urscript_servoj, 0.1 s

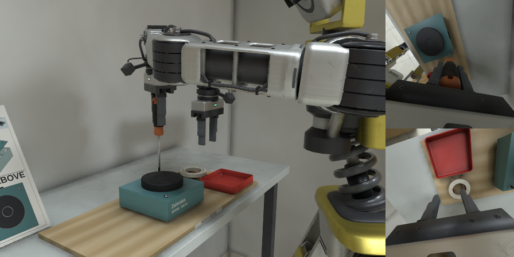R joints 105 80 -107 134 -90 87 -100, 308 -295 134, 0 0 -100, 45 89 0, 51. L joints 95 -17 -79 57 89 -100 -76, 424 -151 216, 0 0 -100, 51 -86 0, 33. Torso joints 412. Base. Camera 220 721 368, 13 -97 -19, -99 -13 0
servoj([1.8298, 1.4008, -1.8600, 2.3315, -1.5645, 1.5147, -1.7450]) # right
rq_move(138) # right
servoj([1.6517, -0.2986, -1.3792, 0.9865, 1.5473, -1.7516, -1.3206]) # left
rq_move(179) # left
set_torso([0.412])
set_base([0.000, 0.000, 0.0000])

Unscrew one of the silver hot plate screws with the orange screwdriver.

servoj([1.8281, 1.4001, -1.8615, 2.3294, -1.5661, 1.5125, -1.7463]) # right
servoj([1.6474, -0.2999, -1.3868, 0.9847, 1.5457, -1.7424, -0.8160]) # left
rq_move(202) # left
set_base([0.000, 0.000, 0.0001])
